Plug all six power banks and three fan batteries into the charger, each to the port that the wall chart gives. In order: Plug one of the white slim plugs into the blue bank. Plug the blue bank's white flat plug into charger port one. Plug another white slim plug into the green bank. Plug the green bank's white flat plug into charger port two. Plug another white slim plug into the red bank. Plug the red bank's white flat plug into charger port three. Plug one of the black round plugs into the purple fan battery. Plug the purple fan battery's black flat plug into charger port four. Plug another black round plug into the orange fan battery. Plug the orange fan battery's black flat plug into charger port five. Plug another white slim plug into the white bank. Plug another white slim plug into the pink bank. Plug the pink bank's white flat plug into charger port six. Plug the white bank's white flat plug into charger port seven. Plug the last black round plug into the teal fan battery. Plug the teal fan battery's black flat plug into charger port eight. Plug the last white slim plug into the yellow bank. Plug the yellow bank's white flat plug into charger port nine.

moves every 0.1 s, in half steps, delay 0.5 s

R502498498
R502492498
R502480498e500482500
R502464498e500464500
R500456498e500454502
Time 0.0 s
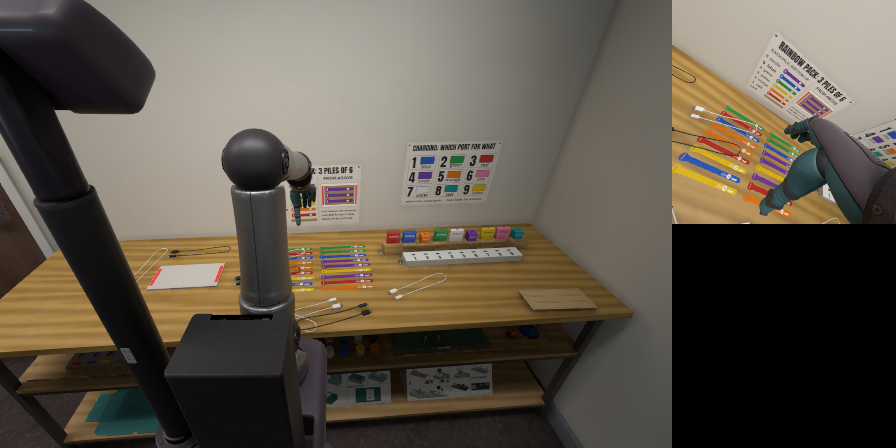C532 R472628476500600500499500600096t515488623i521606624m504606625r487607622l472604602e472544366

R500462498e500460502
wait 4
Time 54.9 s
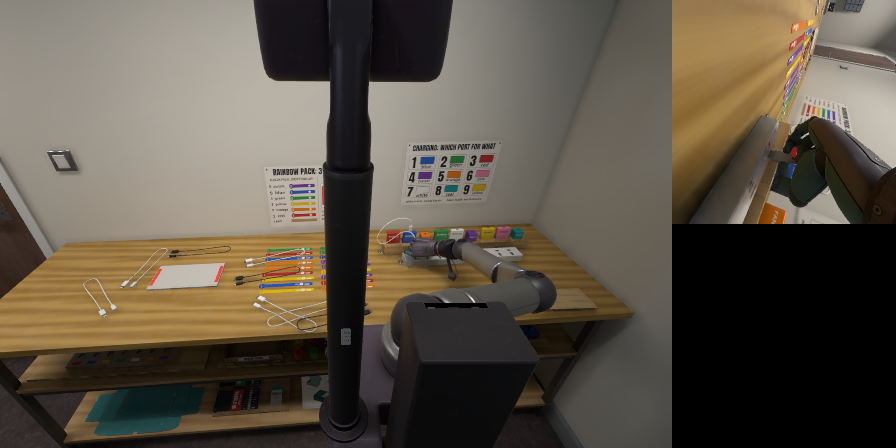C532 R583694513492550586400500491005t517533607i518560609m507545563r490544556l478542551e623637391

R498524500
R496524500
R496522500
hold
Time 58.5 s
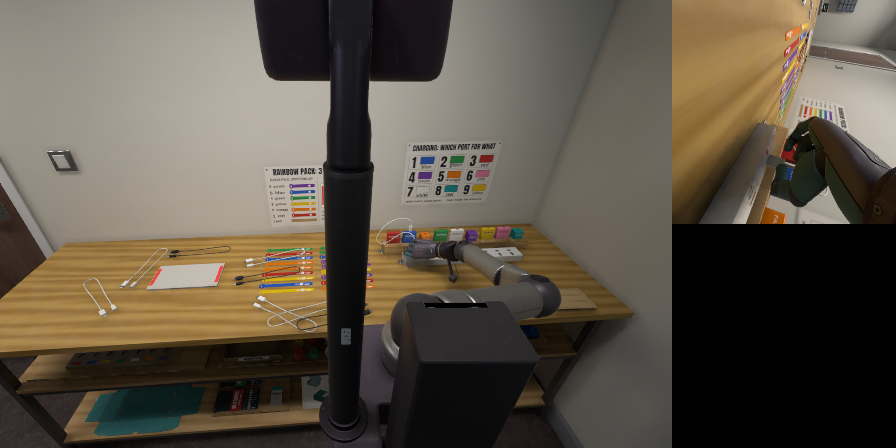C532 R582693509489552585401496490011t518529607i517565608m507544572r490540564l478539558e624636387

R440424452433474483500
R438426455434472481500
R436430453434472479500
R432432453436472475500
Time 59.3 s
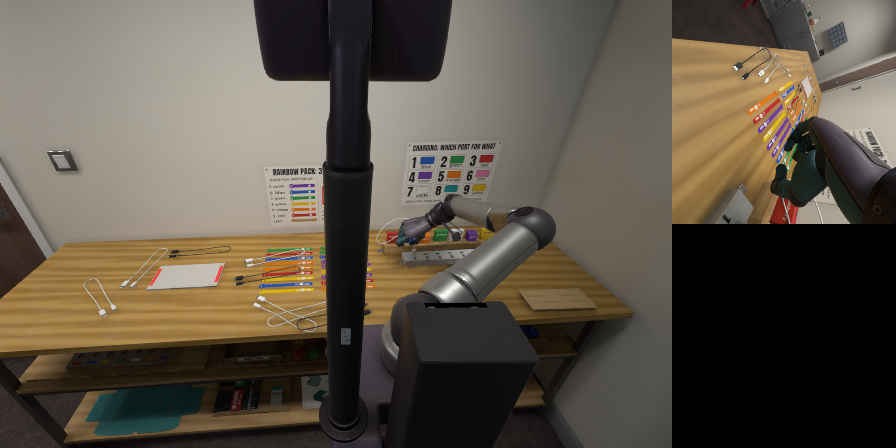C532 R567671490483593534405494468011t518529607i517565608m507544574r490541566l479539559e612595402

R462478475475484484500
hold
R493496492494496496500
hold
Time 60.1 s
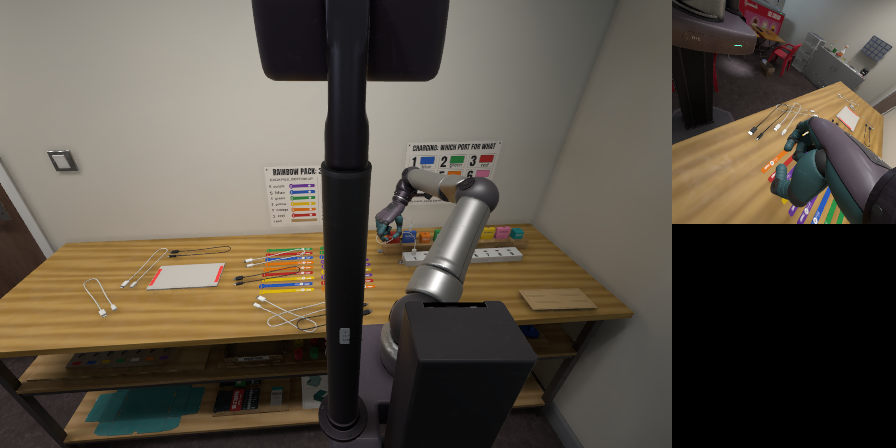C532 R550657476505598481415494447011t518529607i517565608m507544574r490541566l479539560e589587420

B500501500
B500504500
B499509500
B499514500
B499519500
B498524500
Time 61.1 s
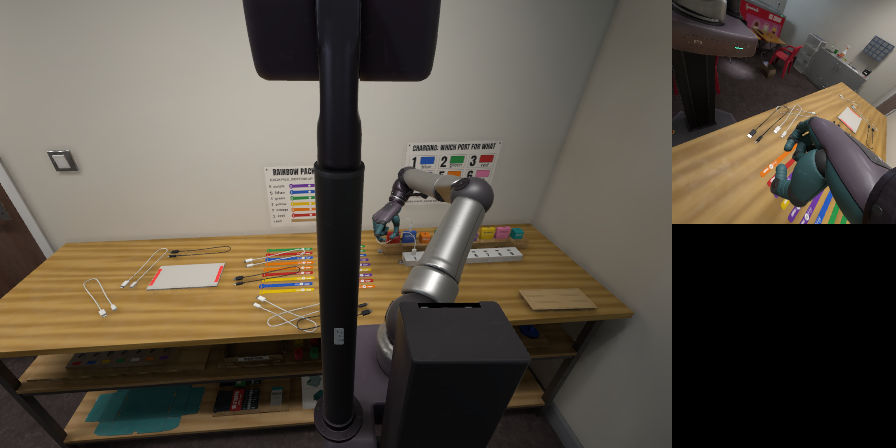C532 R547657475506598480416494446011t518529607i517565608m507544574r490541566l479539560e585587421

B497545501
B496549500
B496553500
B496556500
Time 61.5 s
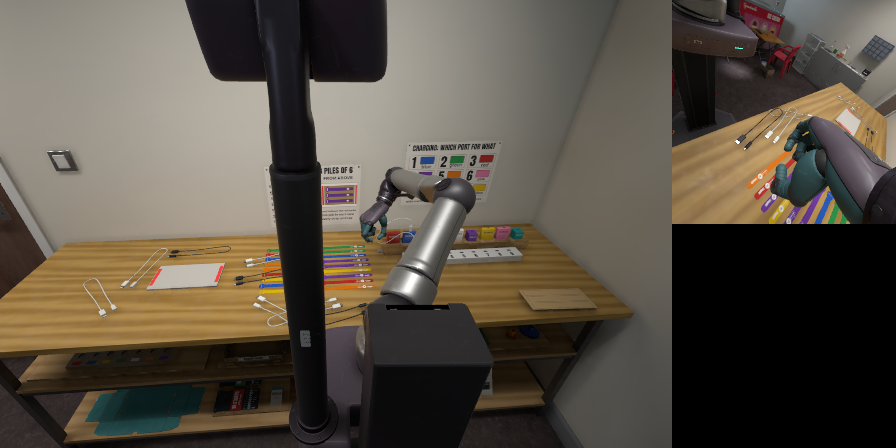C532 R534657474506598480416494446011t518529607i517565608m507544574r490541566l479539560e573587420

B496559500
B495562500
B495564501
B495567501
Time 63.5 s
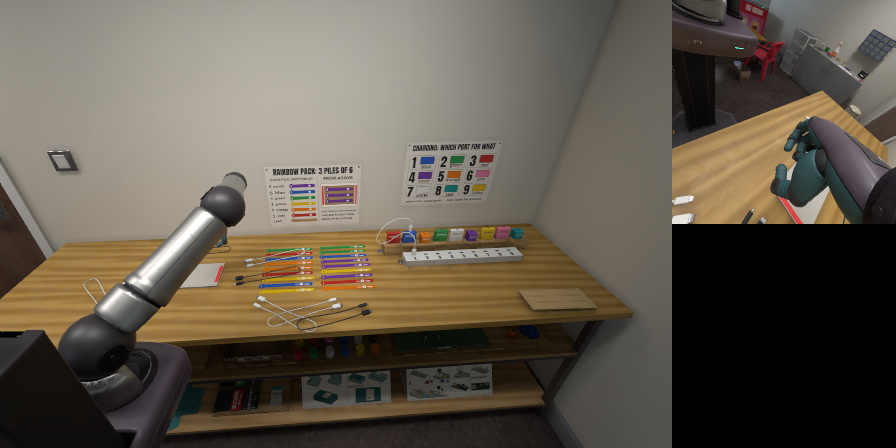C532 R394657463506598480416494446011t518529607i517565608m507544574r490541566l479539560e433587408

B495561501
B496558501
B496554500
B496551500
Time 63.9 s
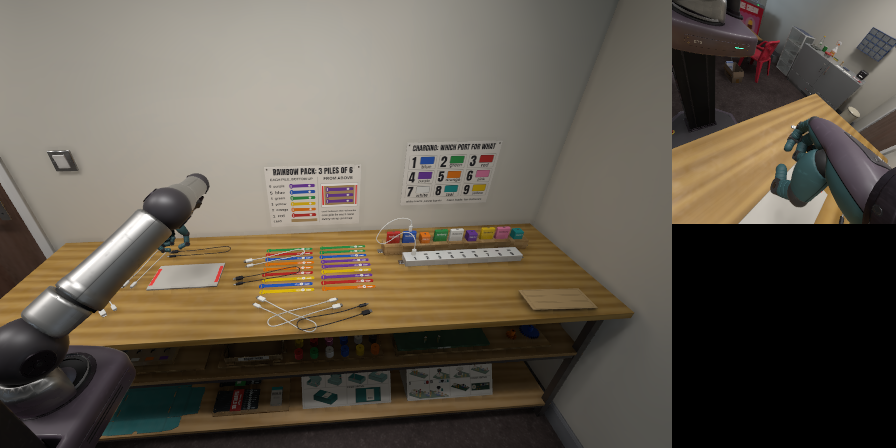C532 R363657460506598480416494446011t518529607i517565608m507544574r490541566l479539560e402587406

B496548500
B497544500
B497539500
B497535501
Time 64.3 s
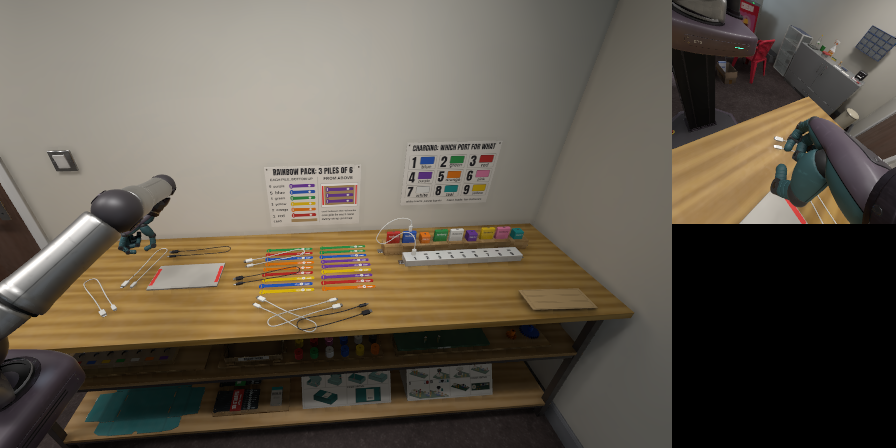C532 R336657458506598480416494446011t518529607i517565608m507544574r490541566l479539560e375587404

B498531501
B498526500
B498521500
B499517500
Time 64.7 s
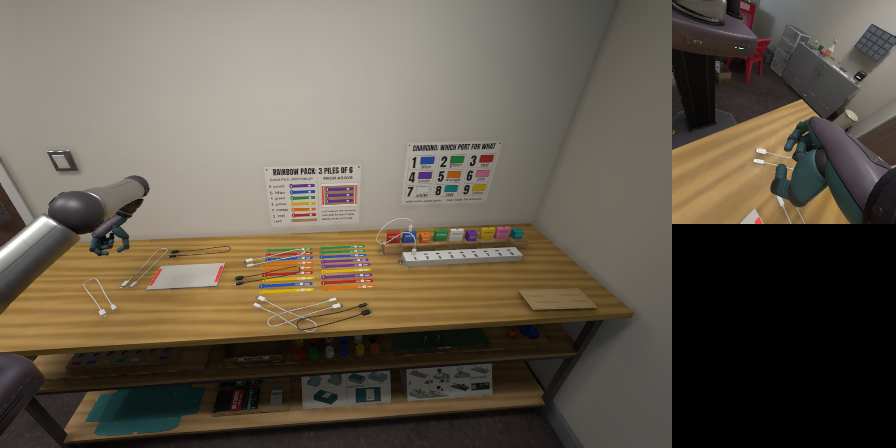C532 R315657456506598480416494446011t518529607i517565608m507544574r490541566l479539560e354587402

B499513500
B499508500
hold
hold
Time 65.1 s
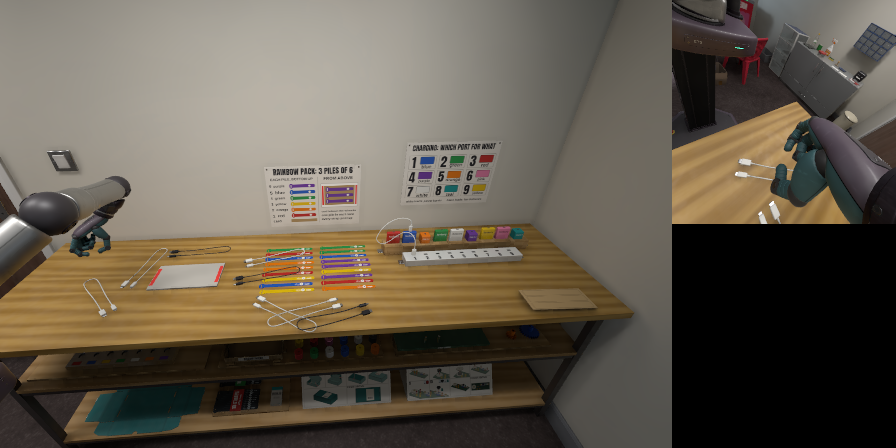C532 R301657455506598480416494446011t518529607i517565608m507544574r490541566l479539560e341587401

hold
hold
hold
R500522498496494496500t500501500
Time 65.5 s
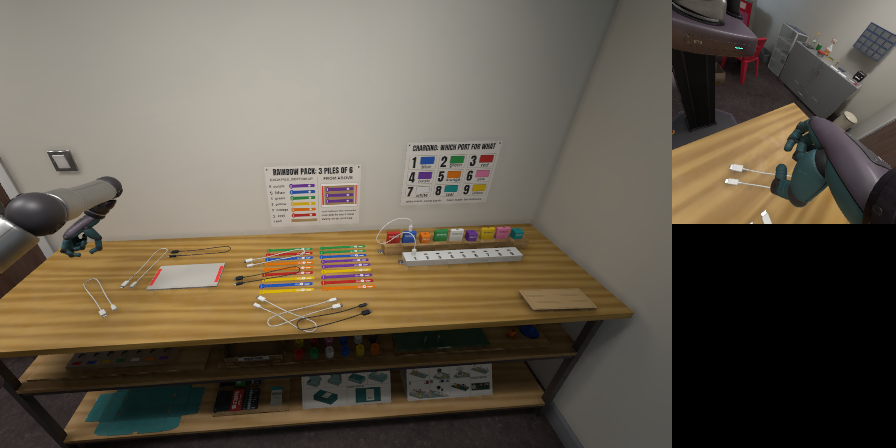C532 R296657454506598480416494446011t518529607i517565608m507544574r490541566l479539560e335587400

R502548500491488491500t500505498i501495498m500500499r500500499l500500499
R502582502485478483500t500502500i500499500m499500500r500499500l501500500
R502606504480472477500t500507498i501494498m500500499r500500499l500500499
R502622502478468471500t500499501i500501501m500500501r500500501l500500501
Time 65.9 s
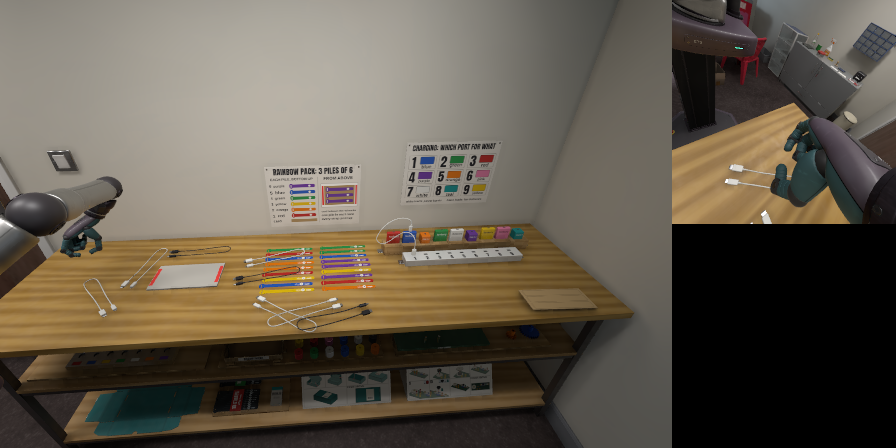C532 R296657454506598480416494446011t518529607i517565608m507544574r490541566l479539560e335587400

R502626502478466469500t500504498i501495498m500500499r500500499l500500499
R502614500480470471500t500497501i500502501m500500501r500500501l500500501
R502592498484476477500
R502558498491484485500i499503502
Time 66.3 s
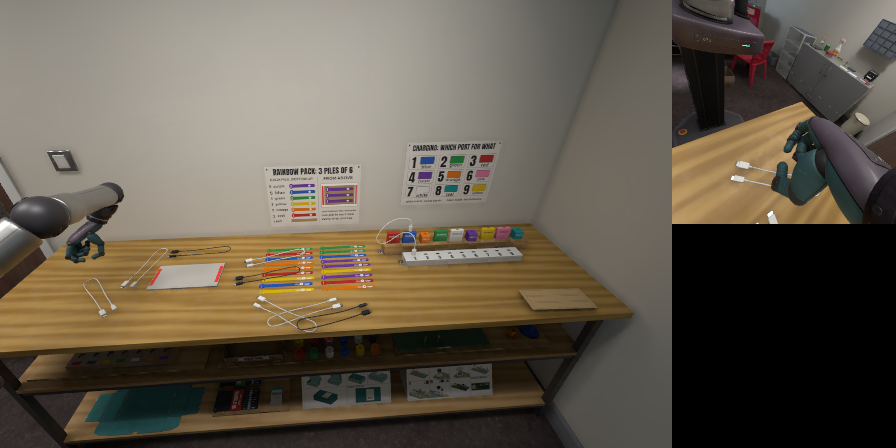C532 R297665455513596476420495440006t518532606i518563607m506544573r490540565l479539559e332591404

R502530498
hold
hold
hold
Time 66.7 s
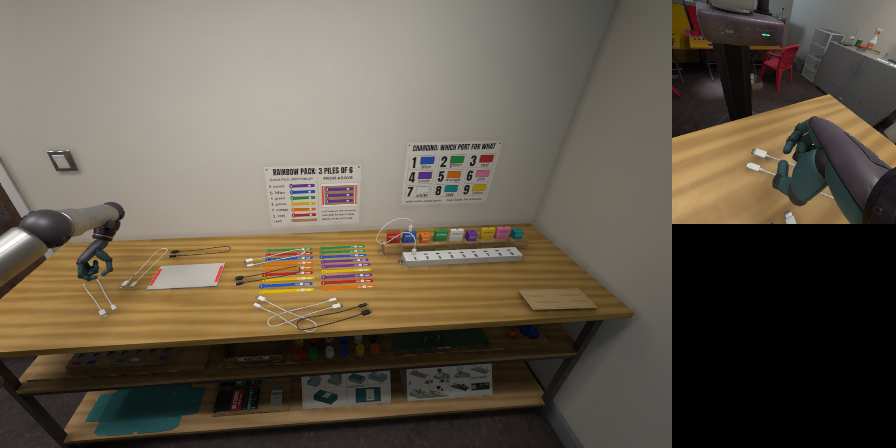C532 R298684455532589468431499428004t518533605i519561607m506543574r490540566l479539559e320605414

hold
R507508489498500502500
R515520479494502506500
R526536464491502509500
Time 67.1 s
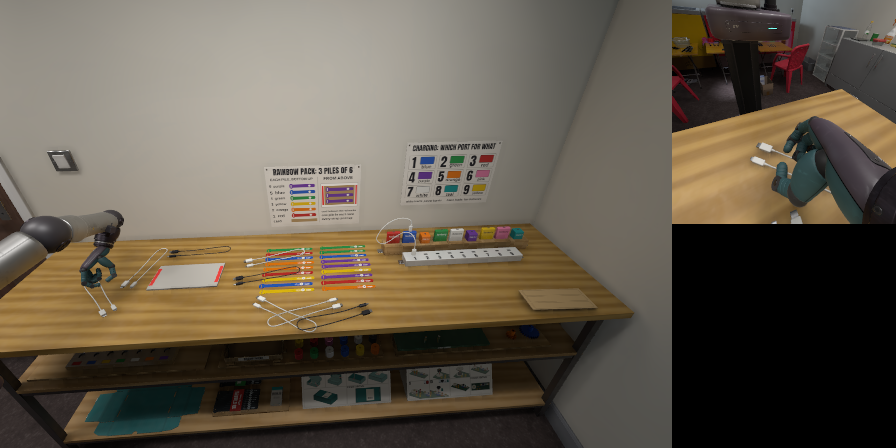C532 R298689455538586467435500424007t518531606i518563608m507543574r490540566l478539560e315611417

R533548454487504511500
R535560454487504513500
R531568458487504511500
R522566470491502509500
R513558481
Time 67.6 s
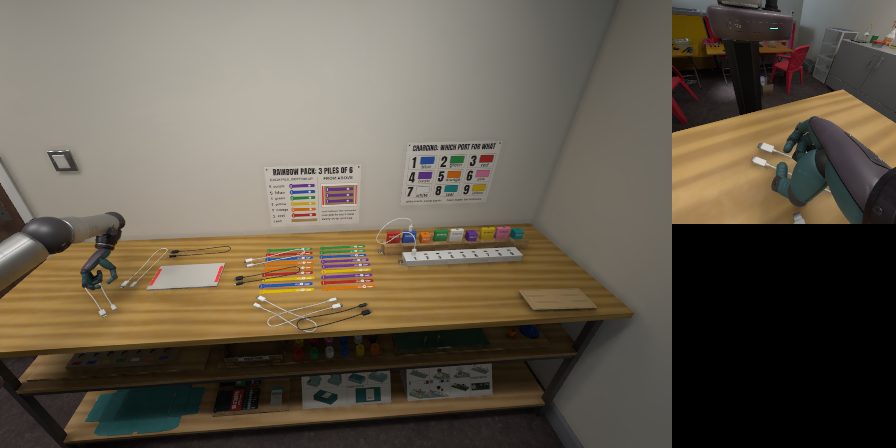C532 R299691453537587466435498424007t518531606i518563608m507543574r490540566l478539560e315612417

R510538493498494502500
R510520503500488500500
R515508511504478498500
R517502517508472495500
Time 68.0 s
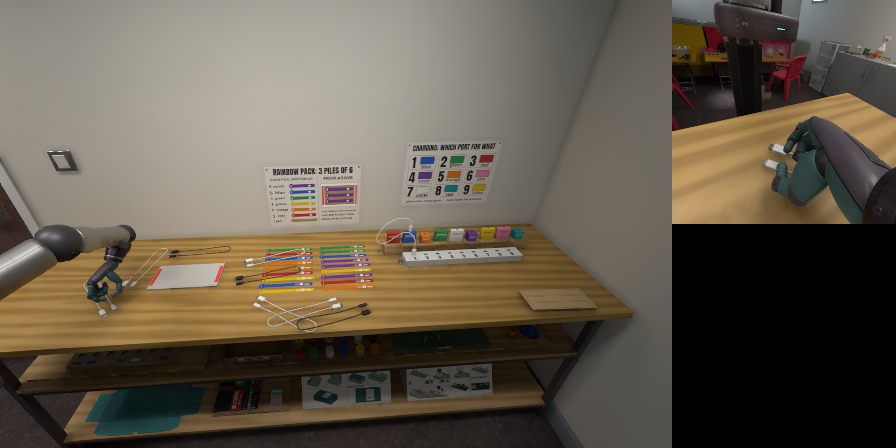C532 R304701446531586459434488426007t518531606i518563608m507543574r490540566l478539560e321617416

R515502513515476489500e492482503
R511506507521484485500
R504506502519494487500
R502504500
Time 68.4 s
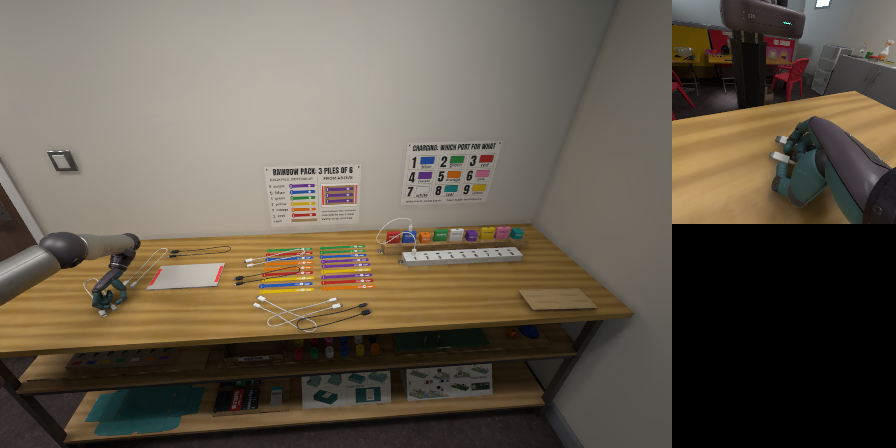C532 R306707445531586458436486424007t518531606i518563608m507543574r490540566l478539560e320623416

R500500500506500498500
R500500498
hold
hold
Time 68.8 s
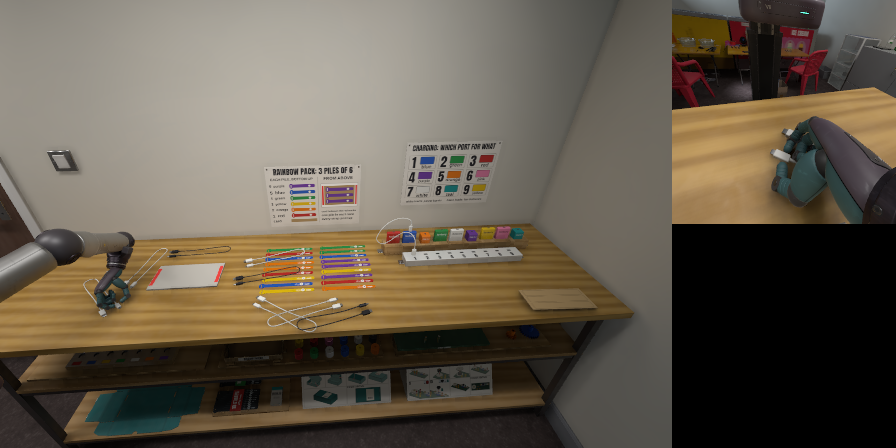C532 R308708448540586469446496416007t518531606i518563608m507543574r490540566l478539560e319621417

R500502498
hold
hold
R500498498t500505500i501495500
R500494498
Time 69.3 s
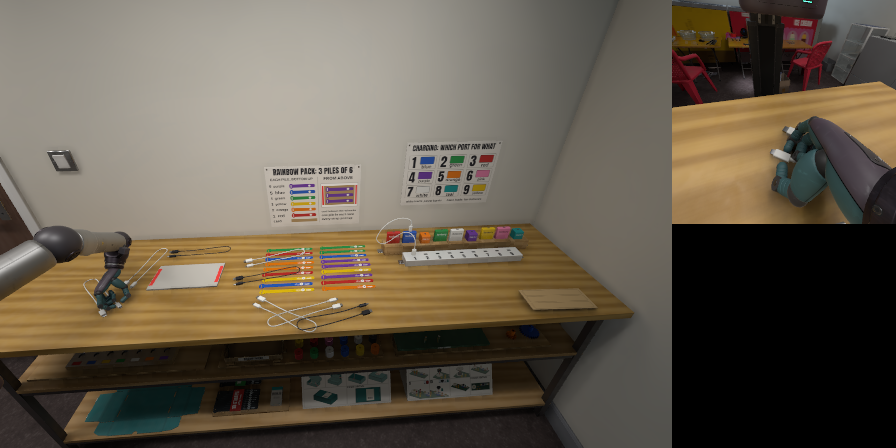C532 R309708448542587473446500416007t518531606i518563608m507543574r490540566l478539560e320618416

Ri500495500
R502494498t500500499i500497499
Rt501508495i502491494m500500498r500500498l501500498
Rt502515491i503485490m500500497r500500497
R500496498t502517490i503484489m500500497l501500497
R500492498t502518490i503482489m500500497r500500497
R500484498m500500497r500500497l500500497
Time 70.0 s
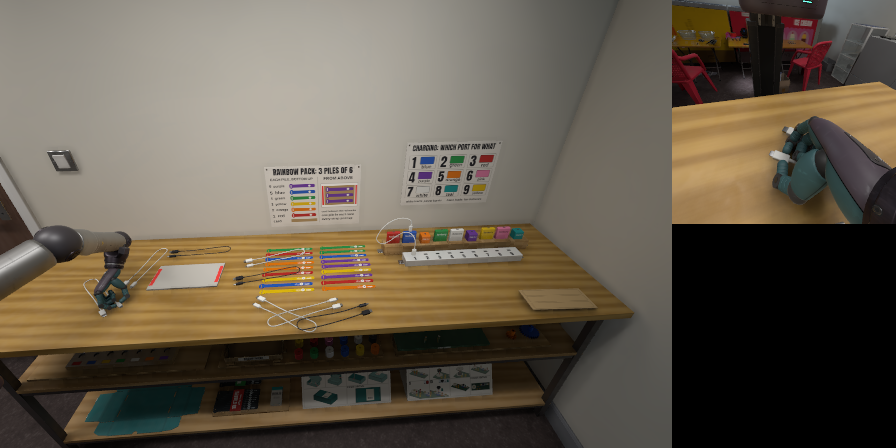C532 R308708448542587473446500416002t518534607i518559608m507543574r490540566l478539560e320618416

R500480498m500500497r500500497
R500482498t502518489i504482488m500500497r500500497l500500498
Rm500500497r500500497l500501498
hold
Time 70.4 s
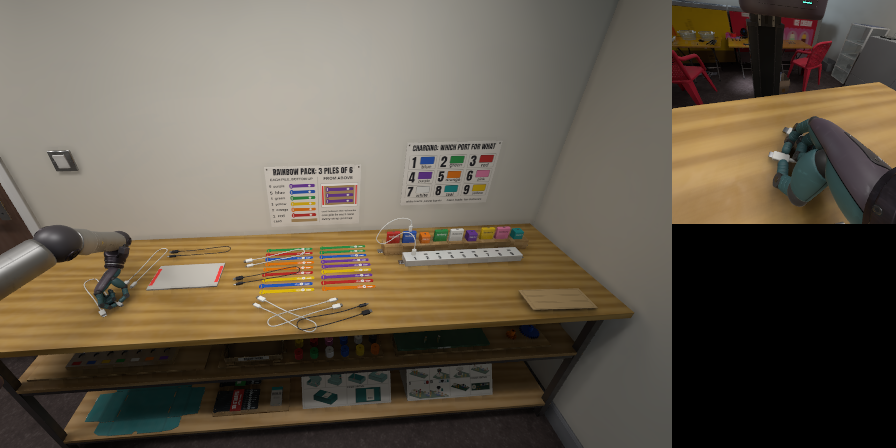C532 R309708448542587473446500416001t518535606i520559608m507544571r490540564l479539558e320618416

Rm500500497r500501498l500501498
hold
hold
R494472504502500500500m500501499r499501499l500501499
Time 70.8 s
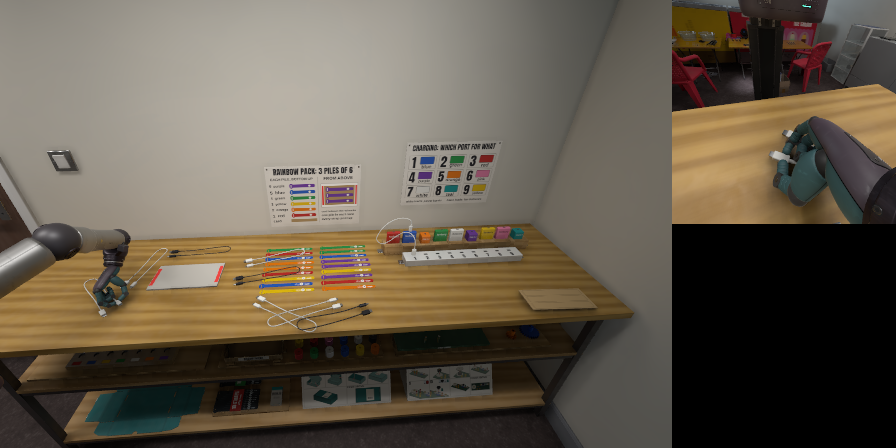C532 R309705448542587473446500416001t518535606i518558608m507544568r490540560l479539555e320616416

R489444509506502500500
R477406520512504499500
R468382526518506499500m500501499r500501499
R456368535526510498500
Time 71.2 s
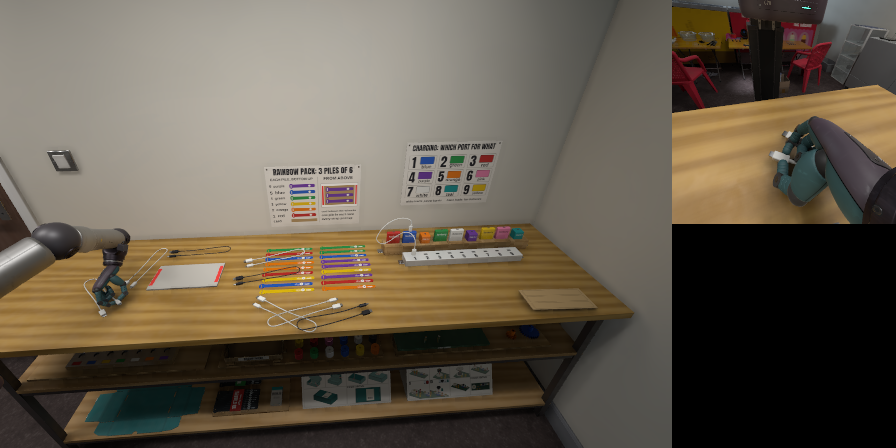C532 R309705448542587473446500416001t518535606i518558608m507544564r491541558l479541552e320616416

R448362538534512500500
R445362540544514497500e497390462
R445360540550514495500
R450358533556514492500
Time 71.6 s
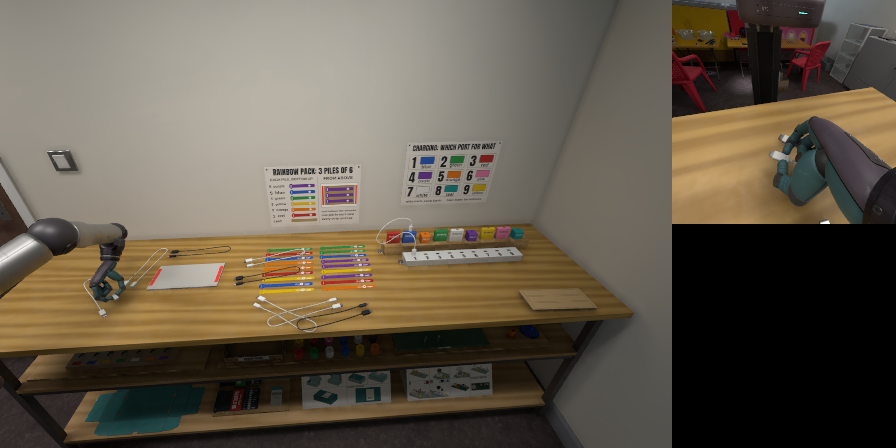C532 R307698450542587475445502416002t518535606i518558608m507545563r490542557l478542551e320610415

R456354527561514490500
R467352514563512486500
R478350505563510482500
R491348493561506480500e483378389
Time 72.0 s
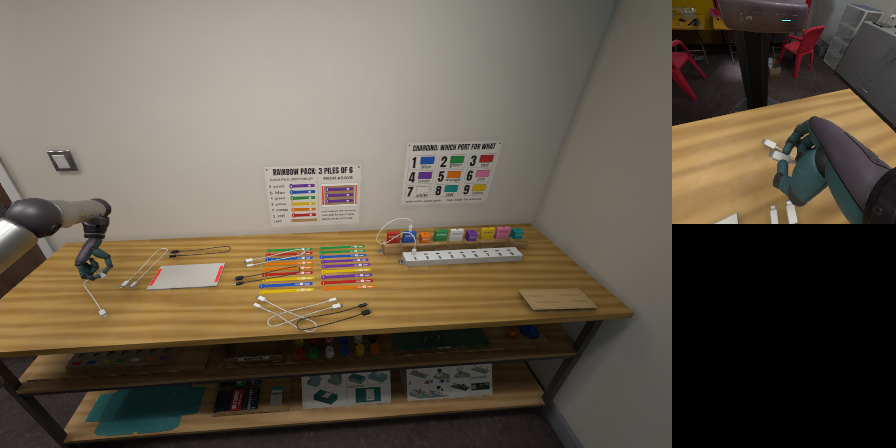C532 R299677457542590488441517421002t518535606i518558608m507545562r490542556l478542551e320594411

R503348484559504478500
R512352473553502476500
R520354465546500475500
R523356454540500475500
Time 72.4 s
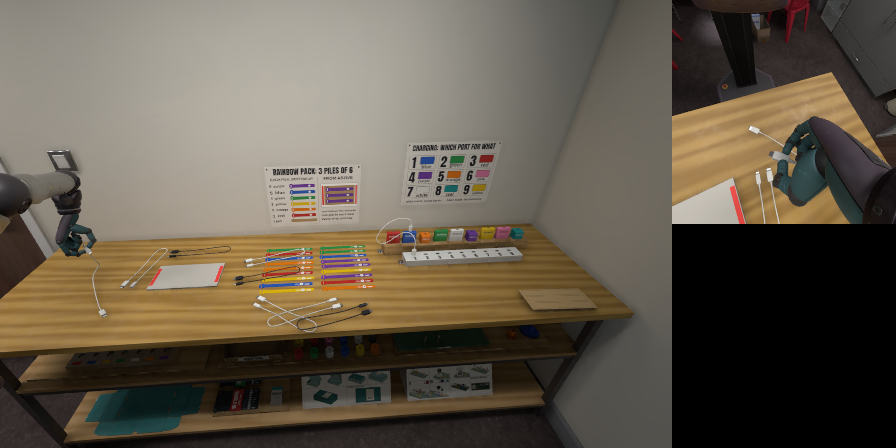C532 R292654463547587513437543436002t518535606i518558608m507545562r490542556l478542551e318573400

R524358446534500476500
R526362436529500478500
R527366430523500482500
R533368426517502489500
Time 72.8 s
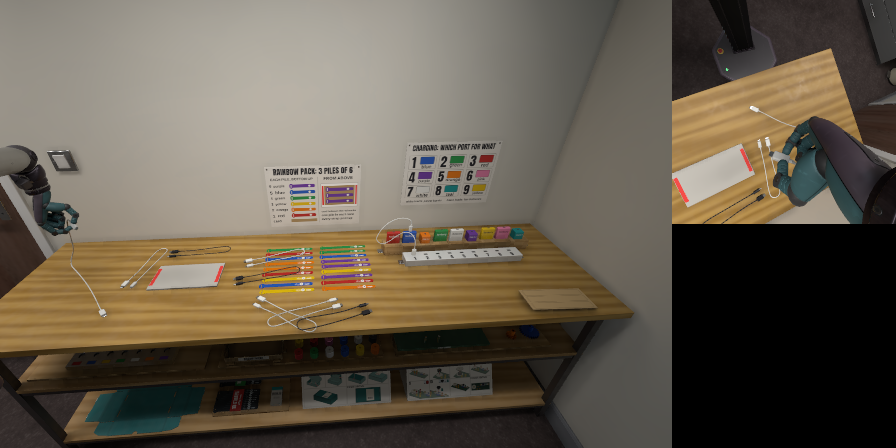C532 R292630462557573538442568456002t518535606i518558608m507545562r490542556l478542551e315554381

R543372427516504495500
R566384435513510507500
R588398442511512519500
R610416443510506525500
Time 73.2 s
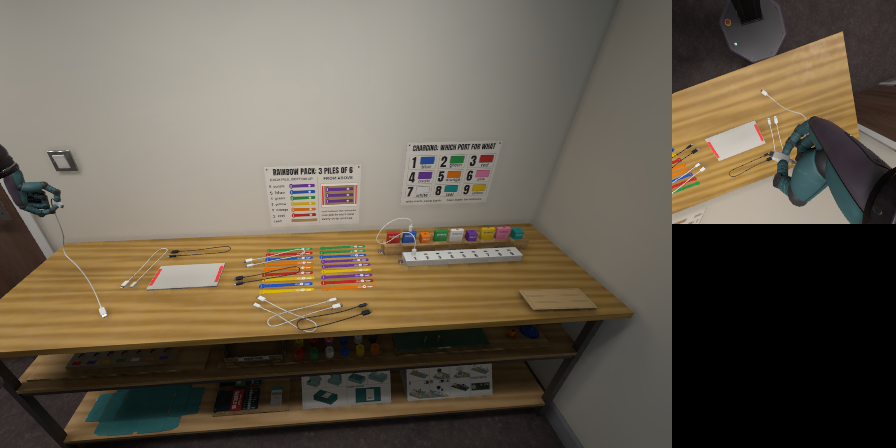C532 R296607455566555551452583472002t518535606i518558608m507545562r490542556l478542551e308542360

R620432438508494524500
R610450437505482512500
R588466442502474502500
R557480458502478498500
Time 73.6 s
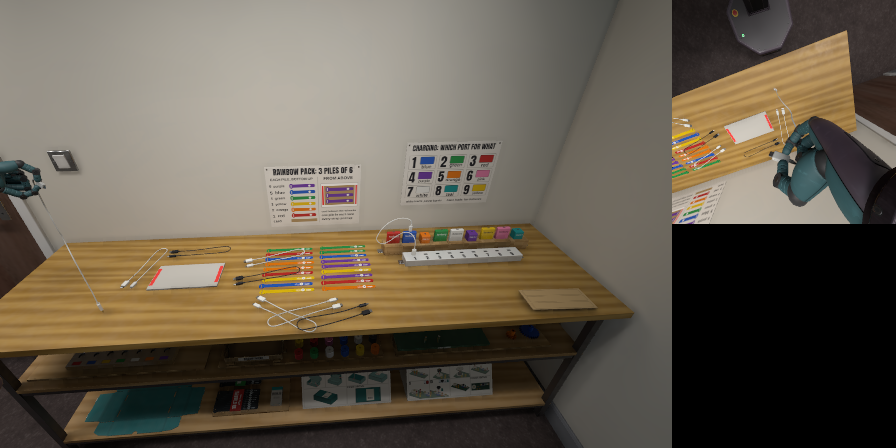C532 R303586444568548555455587480002t518535606i518558608m507545562r490542556l478542551e296536339

hold
hold
hold
hold
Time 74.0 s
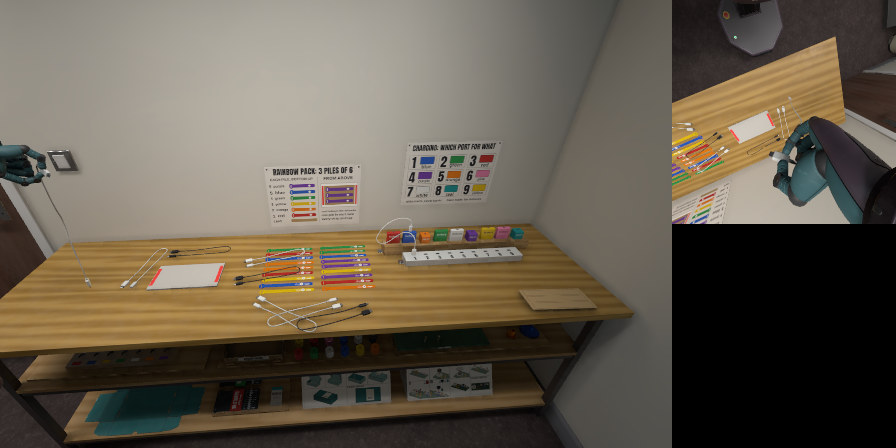C532 R320575435562554557444582484002t518535606i518558608m507545562r490542556l478542551e284536328

hold
hold
hold
hold
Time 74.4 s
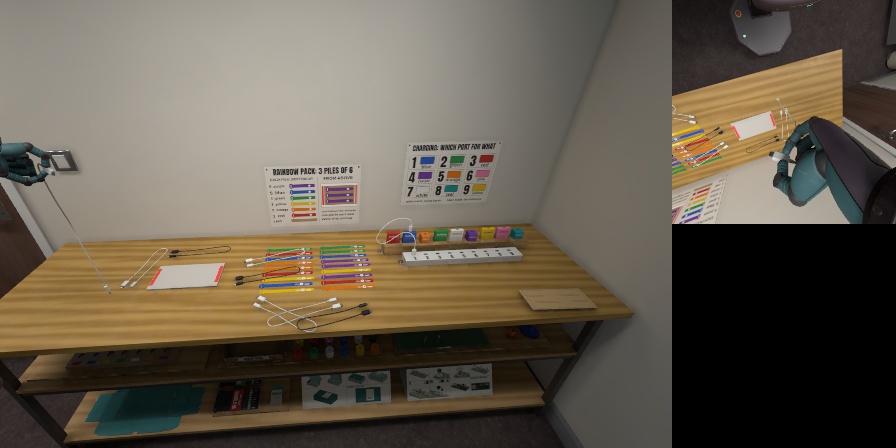C532 R326572430556553564447582479002t518535606i518558608m507545562r490542556l478542551e280537326

R504500500
hold
hold
R502500498i504482487r500501500
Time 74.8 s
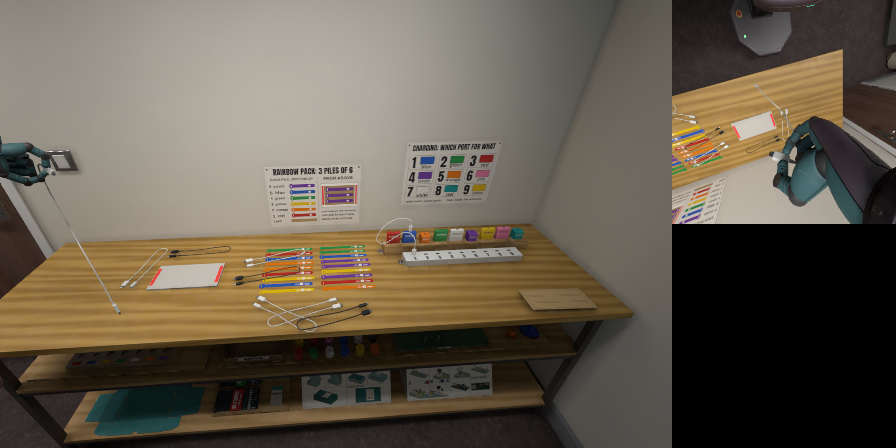C532 R327572430557553563447582479002t518535606i518558608m507545562r490542556l478542551e280537326

hold
hold
hold
hold
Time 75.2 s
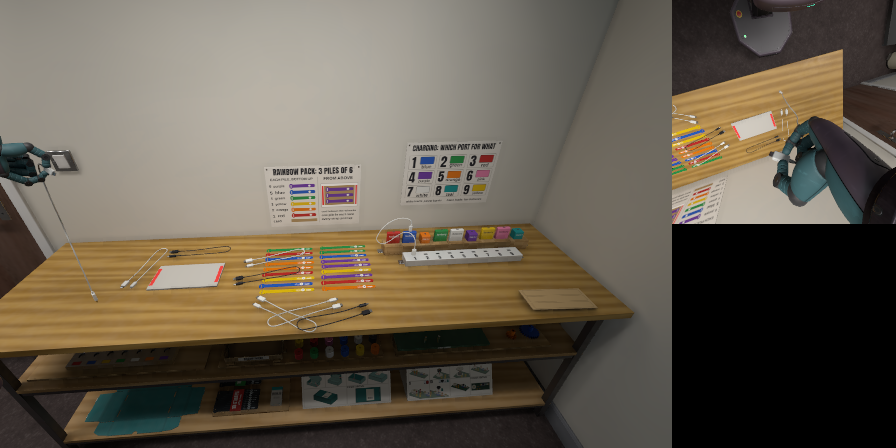C532 R327572431557553563447582479002t518535606i518558608m507545562r490542556l478542551e280537326

B500499500
B500495500
B501491500
B501487500
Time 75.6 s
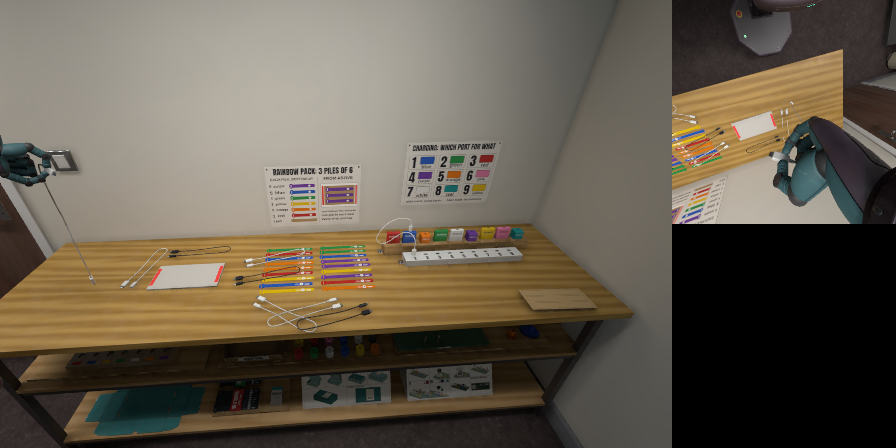C532 R327572430557553563447582479002t518535606i519558608m507545562r490543556l478542551e280537326

B501483500
B501478500
B502474500
B502470500
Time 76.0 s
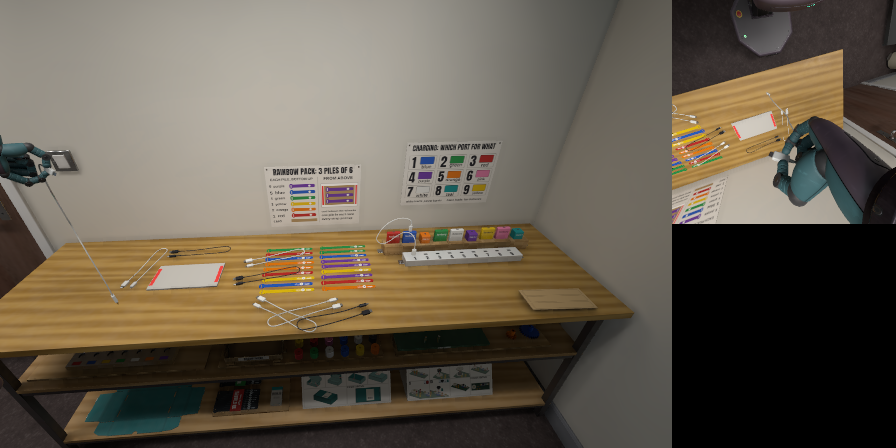C532 R327572430557553563447582479002t518535606i519558608m507545562r490543556l478542551e281537326

B502467500
B502463501
B503459501
B503456500
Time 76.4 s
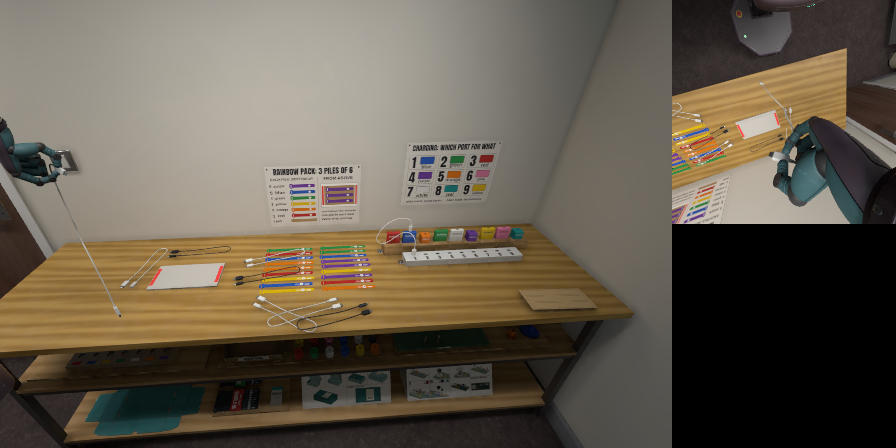C532 R334572431557553563447582479002t518535606i519558608m507545562r490543556l478542551e288537326

B503453500
B503449500
B504446500
B504443500
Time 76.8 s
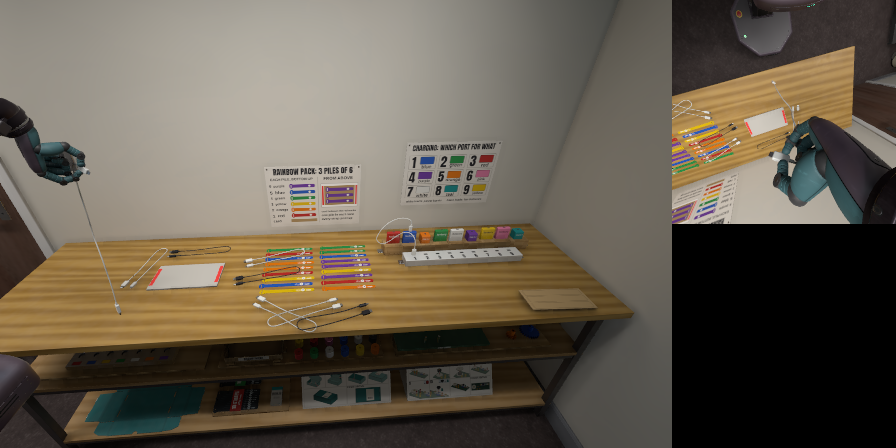C532 R348572432557553563447582479002t518535606i519558608m507545562r490543556l478542551e302537327

B504440501
B504438501
B504436500
B504433500
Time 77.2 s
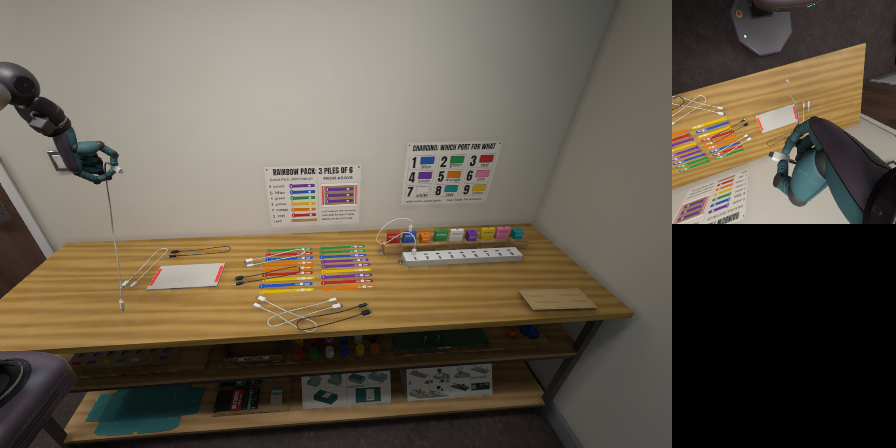C532 R369572434557553564447582479002t518535606i519558608m507545562r490543556l478542551e322537329

B504431501
Rt503518490i504481486 B504430501
B505429500
B505427500
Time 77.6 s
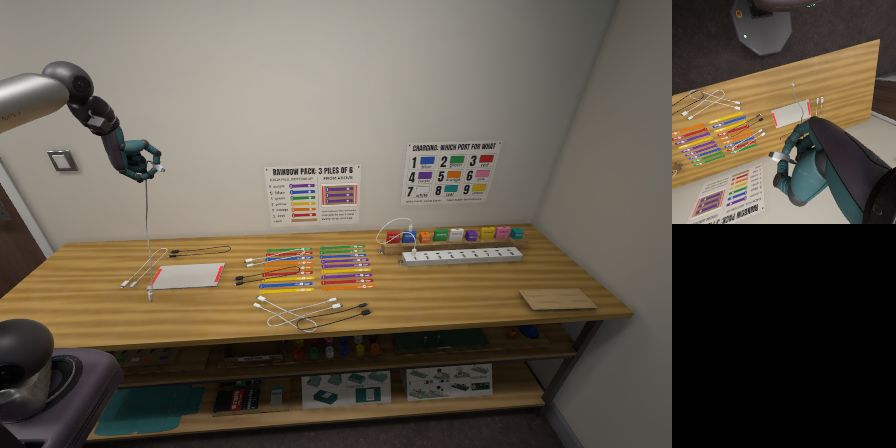C532 R394572436556553564447582479002t518535606i519558608m507545562r490543556l478542551e348537331

B505426500
B505425501
B505424501
B505424500
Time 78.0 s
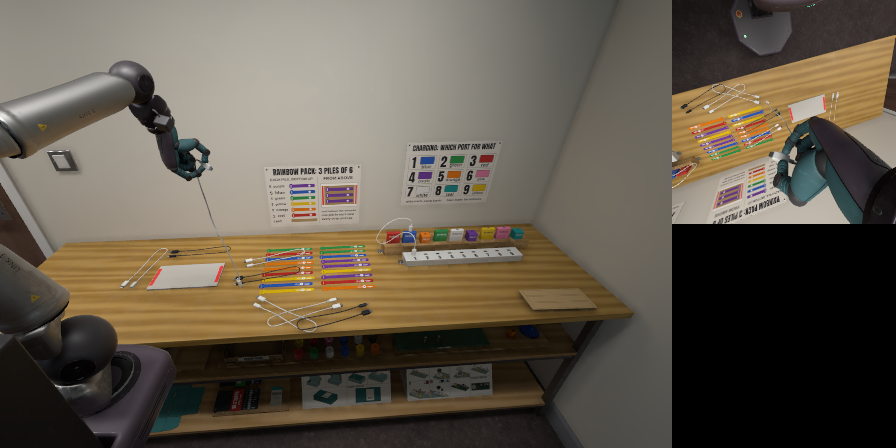C532 R424572438556553564447582479002t518535606i519558608m507545562r490543556l478542551e378537333

B505424500
B505424501
B505425501
B505425500
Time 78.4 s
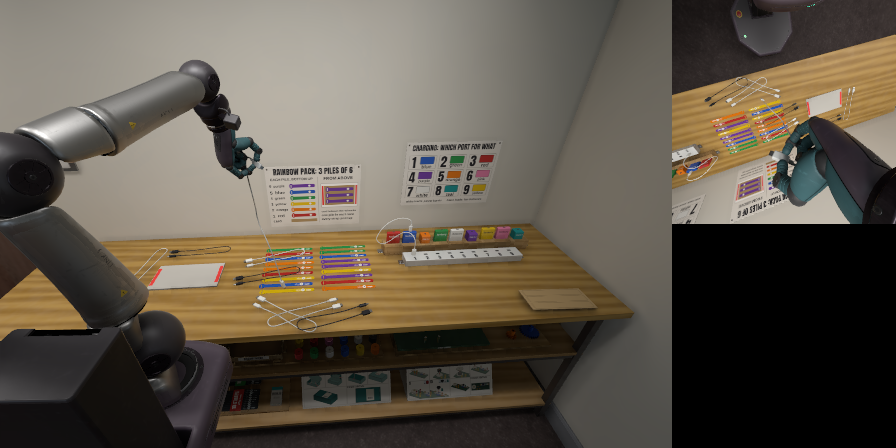C532 R456572441556553564447582479002t519535607i518558608m507545562r490543556l478542551e410537336

B504426500
B504427501
B505428501
B505430500
